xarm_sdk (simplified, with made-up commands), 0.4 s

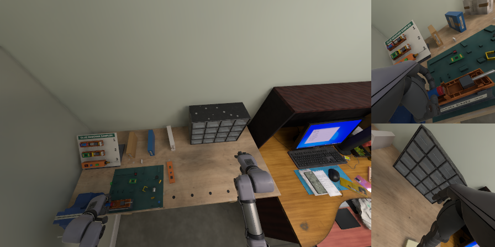R 445 -337 1108, 8 -22 -97, 100 -2 9, 96, tips 15 -12 123, 26 105 124, 5 106 125, -16 106 122, -40 102 103. L 348 427 952, 0 -4 -100, -98 -19 1, 5, tips 16 -31 109, 22 -57 111, 5 -45 63, -12 -42 56, -28 -40 51. Base. Camera 235 -7 1804, 61 -6 -79, -9 -100 0
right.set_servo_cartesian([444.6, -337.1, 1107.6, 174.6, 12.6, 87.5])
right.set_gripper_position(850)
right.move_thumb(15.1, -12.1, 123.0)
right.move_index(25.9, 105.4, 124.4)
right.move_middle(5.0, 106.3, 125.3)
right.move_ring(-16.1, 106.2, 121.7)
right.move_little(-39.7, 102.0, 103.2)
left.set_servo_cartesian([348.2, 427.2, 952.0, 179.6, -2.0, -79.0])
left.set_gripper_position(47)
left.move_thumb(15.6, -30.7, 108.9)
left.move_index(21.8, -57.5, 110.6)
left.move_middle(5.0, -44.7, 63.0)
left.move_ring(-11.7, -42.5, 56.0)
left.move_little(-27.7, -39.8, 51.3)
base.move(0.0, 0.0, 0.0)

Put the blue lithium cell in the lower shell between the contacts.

right.set_servo_cartesian([444.6, -337.2, 1107.6, 174.6, 12.6, 87.5])
right.move_thumb(15.0, -12.0, 123.1)
right.move_ring(-16.1, 106.2, 121.8)
left.set_servo_cartesian([348.3, 429.1, 947.1, 179.7, -1.8, -79.3])
left.set_gripper_position(0)
left.move_thumb(18.3, -48.5, 100.3)
left.move_index(20.8, -40.5, 98.7)
left.move_ring(-11.6, -42.5, 55.9)
left.move_little(-27.5, -39.9, 51.2)
base.move(0.1, 0.0, 0.0)
